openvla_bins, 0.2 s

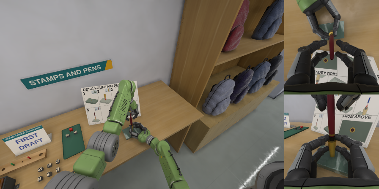R -71 233 848, -75 -36 55, 66 -49 57, 8, tips 18 -11 146, 18 13 146, -18 16 147, -18 -14 147. L -81 151 805, 0 75 66, -94 23 -26, 22, tips 18 19 146, 18 -20 146, -18 -18 146, -18 19 146. Base. Camera 804, 0 -75 -66

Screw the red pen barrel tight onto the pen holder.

128 128 128 128 128 128 0 128 128 128 128 128 128 128 128 128 128 128 128 124 130 125 128 64 73 44 128 128 128 128 128 128 128 128 128 128 128 128 128 128 128
